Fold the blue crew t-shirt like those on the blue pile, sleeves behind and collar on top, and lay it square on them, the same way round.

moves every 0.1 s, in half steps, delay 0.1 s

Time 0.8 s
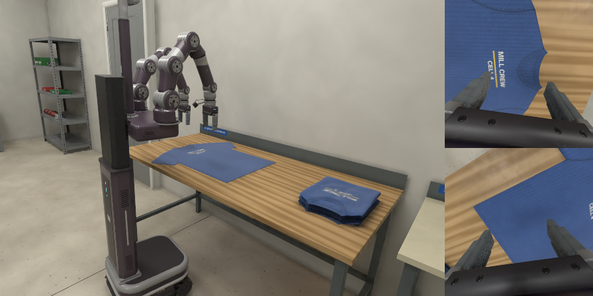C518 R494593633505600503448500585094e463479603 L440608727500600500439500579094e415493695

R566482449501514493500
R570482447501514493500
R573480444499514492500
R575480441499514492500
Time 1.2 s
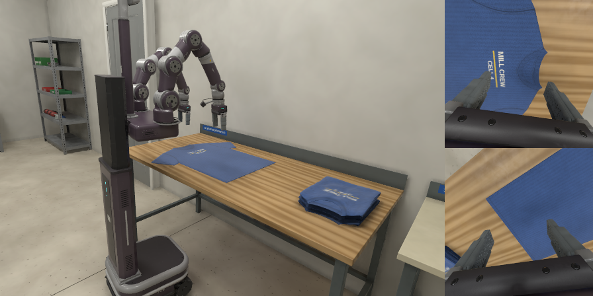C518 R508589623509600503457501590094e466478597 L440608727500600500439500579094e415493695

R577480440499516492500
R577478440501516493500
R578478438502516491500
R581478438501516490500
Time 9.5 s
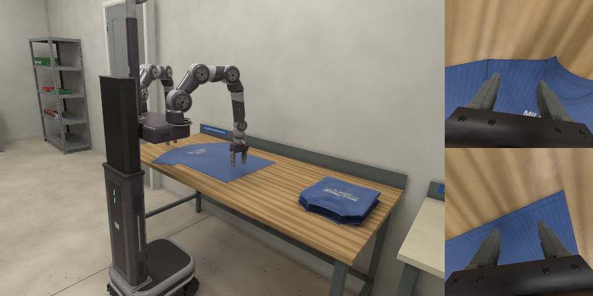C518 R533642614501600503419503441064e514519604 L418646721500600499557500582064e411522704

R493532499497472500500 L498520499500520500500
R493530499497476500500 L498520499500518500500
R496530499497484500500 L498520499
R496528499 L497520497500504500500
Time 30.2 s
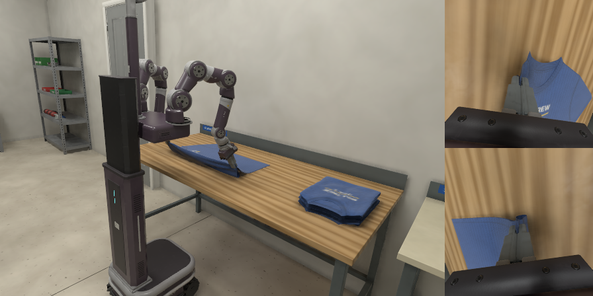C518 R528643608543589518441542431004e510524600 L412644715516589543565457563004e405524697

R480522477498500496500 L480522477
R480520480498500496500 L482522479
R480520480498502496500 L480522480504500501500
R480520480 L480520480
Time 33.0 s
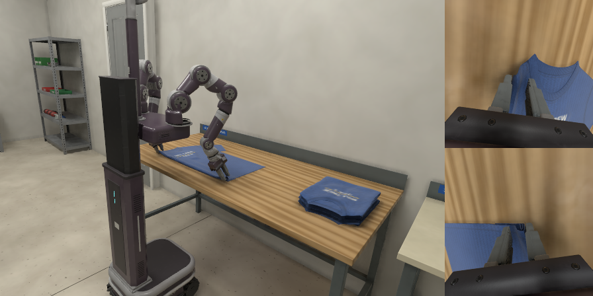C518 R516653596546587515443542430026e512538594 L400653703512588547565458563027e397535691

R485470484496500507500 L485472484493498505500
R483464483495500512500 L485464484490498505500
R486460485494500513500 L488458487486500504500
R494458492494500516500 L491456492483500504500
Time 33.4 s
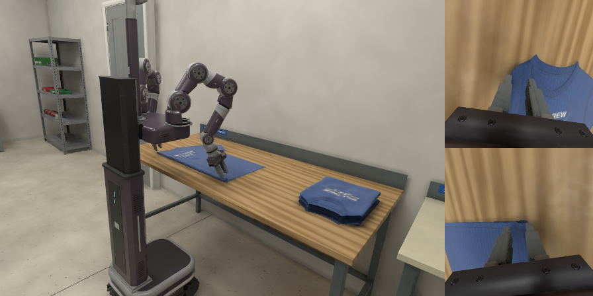C518 R514646593540591512440536429026e511528592 L398646700509591541566464566027e395526690

R498458499495500517500 L496458499483500504500
R503462503495500517500 L502462504483500504500
R505468507495500514500e496450507 L506468505485500502500e501468493
R503482505 L505482504490500502500
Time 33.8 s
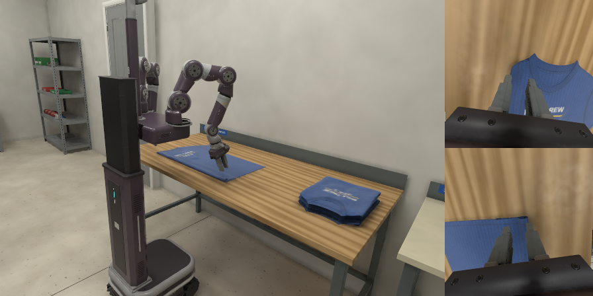C518 R514638593530595508436526428026e509515592 L398639701507595530567473569027e395515688

R502494501 L503492503
hold
hold
R509494481500510503538
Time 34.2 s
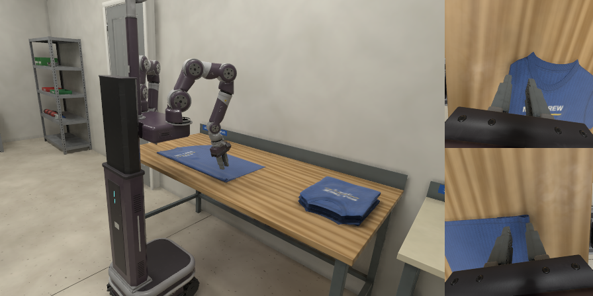C518 R514637593529595508436525427026e509514592 L398638701506596529567475570027e396513688

R516492463499520507500
R519490451499524507500
R518490449499526507500
R518488446499528507500
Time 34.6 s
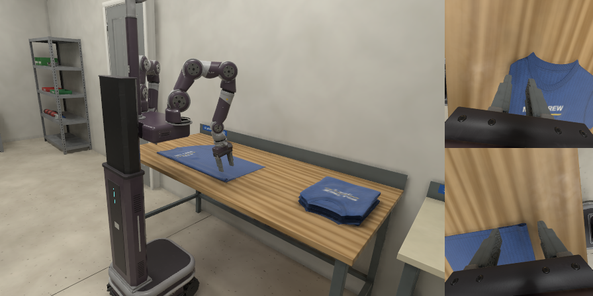C518 R518636585525597504424522438064e511511583 L398638701506596529567475570027e395513688

R519488445499528510500
R517488444499530510500
R517488441501532508500
R513488440501532508500
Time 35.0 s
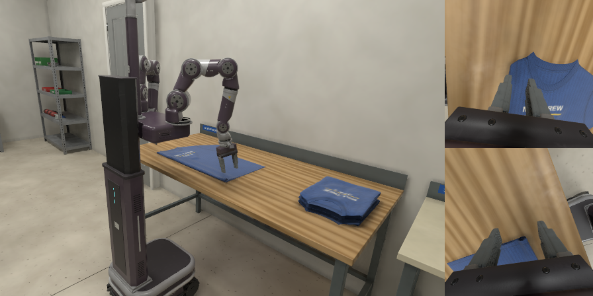C518 R522633573519598500412517456064e511508573 L398638701506596529567475570027e395513688

R510490437501532508500
R508490436501534508500
R506490436502534507500
R503488439502534507500
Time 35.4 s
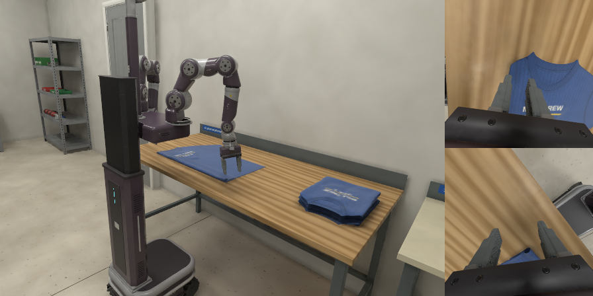C518 R524631560513599498403512478064e510505563 L398638701506596529567475570027e395513688

R501490438502534507500
R499490438502534507500
R496490438502534507500
R493490438502534504500
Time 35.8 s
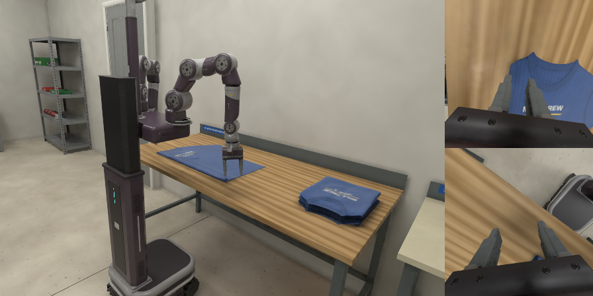C518 R524630547507600497400507503064e508504554 L398638701506596529567475570027e395513688

R489492440502534504500
R486494440503532505500 L497500500
R485492441503532505500
R484492446503530503500
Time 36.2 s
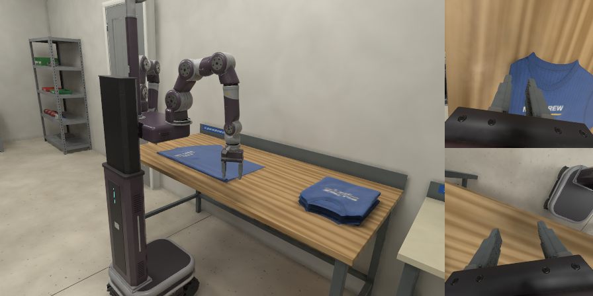C518 R521628535503600498403504526064e504504545 L398638701506596529567475570027e395514688

R481494449502530501500
R481496452500528503500
R481494454500526503500
R480494459500524503500
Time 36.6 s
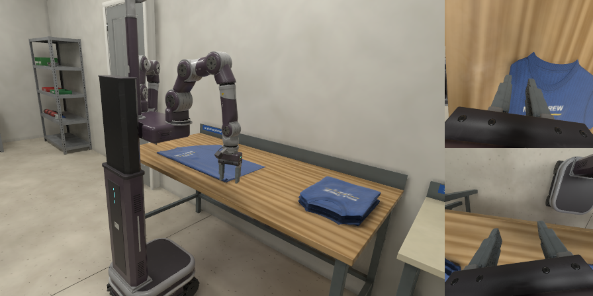C518 R518627524502600499411502545064e500504539 L398638701506596529567475570027e395514688

R482496463500522503500
R489498477500514503500
R494498492
hold
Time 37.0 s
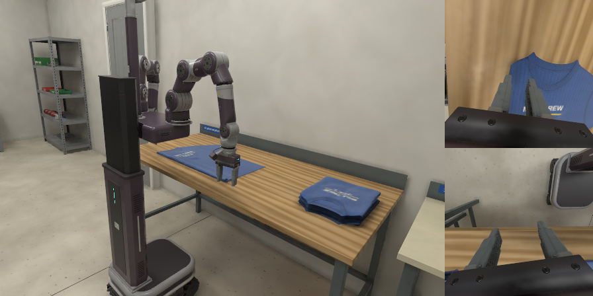C518 R515627519500600500416500554064e498504535 L398638701506596529567475570027e395514688

hold
hold
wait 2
R499498502
hold
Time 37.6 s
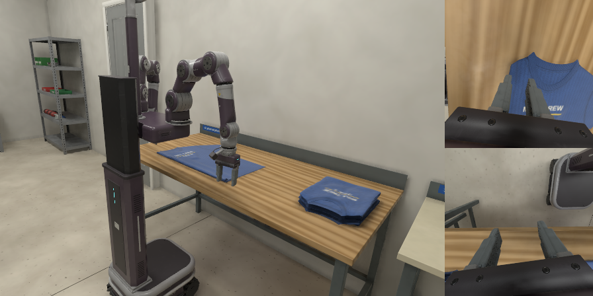C518 R515627519500600500416500554064e498504536 L398638701506596529567475570027e395514688

hold
R499500502 B504500500
B517500500
B533500500
B546500500
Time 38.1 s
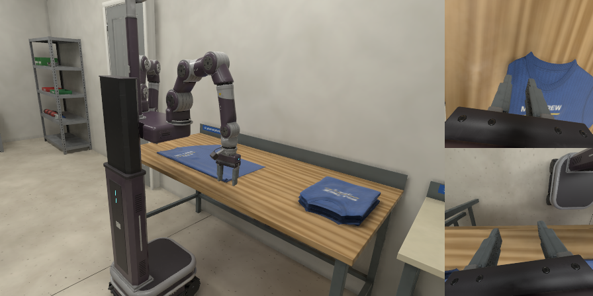C518 R518627523501600500416500554064e503504540 L401637704507595529567474570027e400514693

B550500501
B548500501
B537500500
B520500500
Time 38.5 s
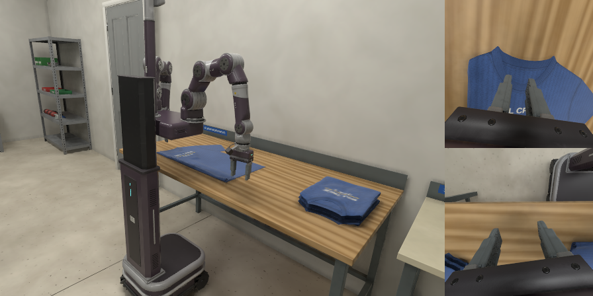C518 R533627540499600499416500554064e515504554 L416638721506596528567476570027e412513707

hold
hold
hold
hold
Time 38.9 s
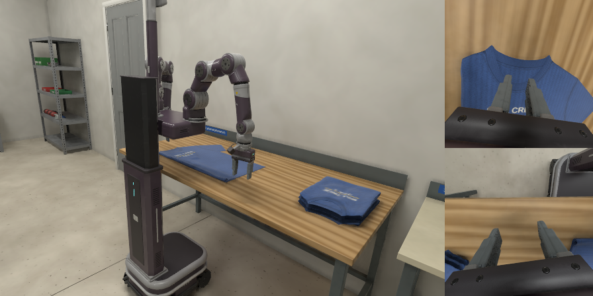C518 R533627539500600500416500554064e516504555 L415638720506596529567474570027e413513708

hold
hold
hold
hold
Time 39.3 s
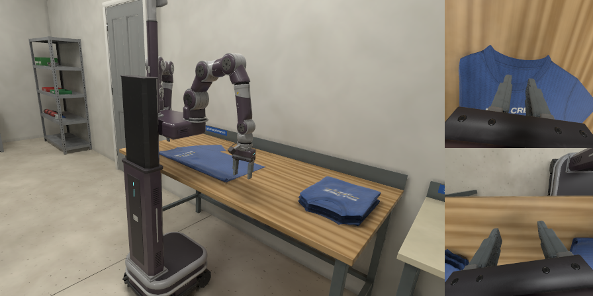C518 R533627540500600500416500554064e516504556 L416638721506596529567475570027e413514708

hold
R499498502
R502498513500498500500 L502500504500500500537
R510498540500488500500 L511500512497500500500
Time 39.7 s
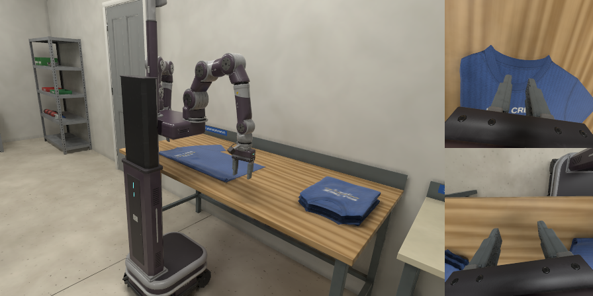C518 R533627540500600500416500554064e517504556 L416638721506596529567475570032e413514708

R519498570500478500500 L520500520493500499500
R524498588500472500500 L526500528490500499500
R525498596500470500500 L527500529490500499500
R527500600501468498500 L527500529492502501500
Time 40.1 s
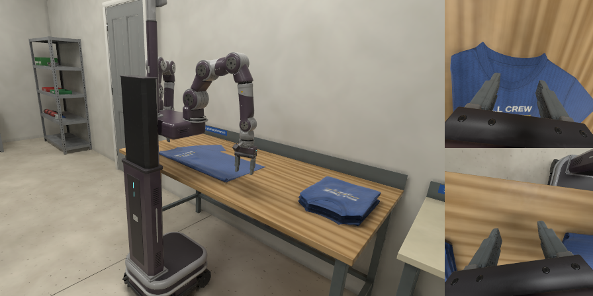C518 R538627557499600499407500538064e522503567 L421638726506597523567479571064e417513709

R527500603501468498500 L527500529492502501500
R525502605501466498500 L527502529492500501500
R525504605503466500500 L527504529492500501500
R528506604503464500500 L529504531490500502500
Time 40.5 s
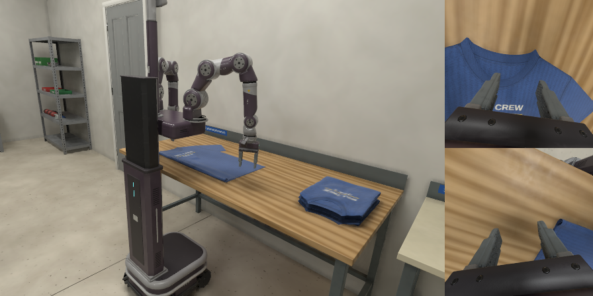C518 R544628578500600499401500515064e528503582 L427639732505598517567484572064e421513711

R530508603501464498500 L530504529490500502500
R528510602501464498500 L529506528492500501500
R525512599502466501500 L527508527493500502500
R523514595503466500500 L526508525493500502500
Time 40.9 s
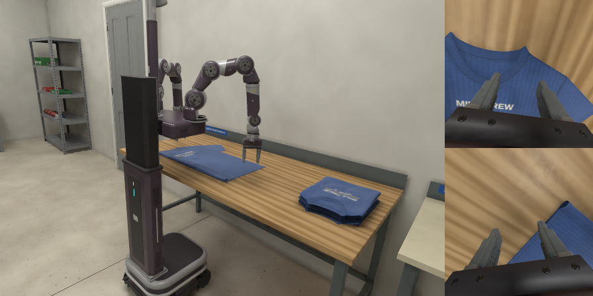C518 R550630599499600499401499490064e532505599 L433640738504599511568490573064e424516714

R523516592503466500500 L524508524493500502500
R521518585503468500500 L523510523494500500500
R520520581501470498500 L521512521496500502500
R519524575501470498500 L520514520496500502500
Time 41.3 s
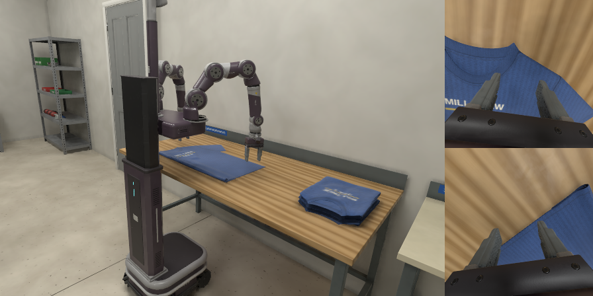C518 R555634617499600499405499467064e534510612 L438643743502600506568494573064e428520717

R518526571503470500500 L518514519496500502500
R516526564503472500500 L517516514496500502500
R514528557503474500500 L515516513496500502500
R512528550501476498500 L512518513
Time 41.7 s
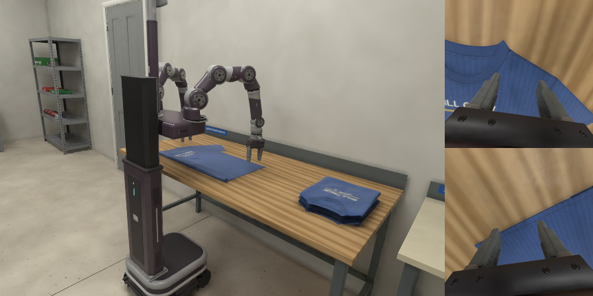C518 R558640631499600499414499449064e535517622 L442647747501600502568498573064e431525720

R510530543501478498500 L511518512498500499500
R508530536501480498500 L509518511497500500500
R505530531503482500500 L508518509
R505530528503484500500 L506518505
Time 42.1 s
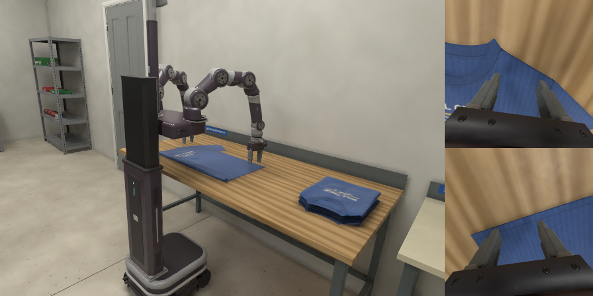C518 R560647639499600499422499437064e536525628 L445651749500600500568500573064e432530722

R504532522501486498500 L505518504
R501530517501486498500 L505518504500500500500
R499528513501488498500 L505516504
R499526510501490498500 L502516501
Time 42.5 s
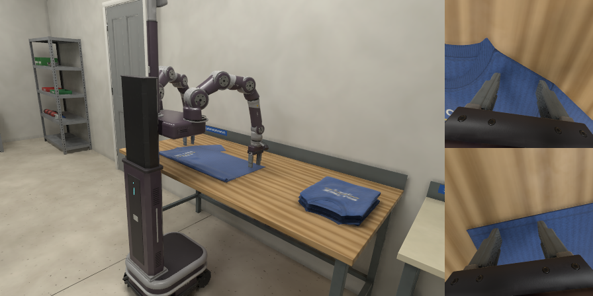C518 R560653643500600500429500429064e537531631 L446655750500600500568500573064e433535723

R500522506500492500500 L500512500
R499512502 L498508499
R500502500501498498500
hold
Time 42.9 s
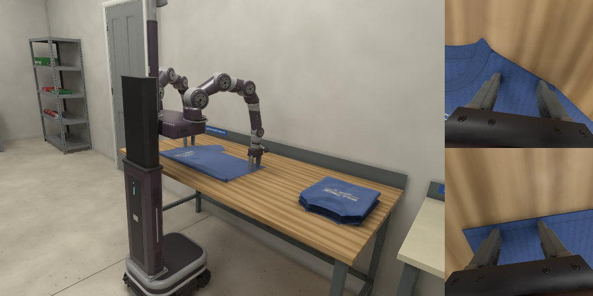C518 R561657644500600500432500427064e537535632 L446657751500600500568500573064e433536723

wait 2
R498498499
L500496497
R500498497
hold
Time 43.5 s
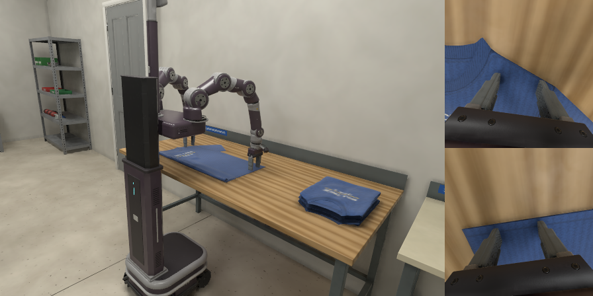C518 R561656644500600500432500427064e537534631 L446657750500600500568500573064e433536723

hold
hold
R498502499 L498502499
R497506497 L498506499
R494508498 L498508499
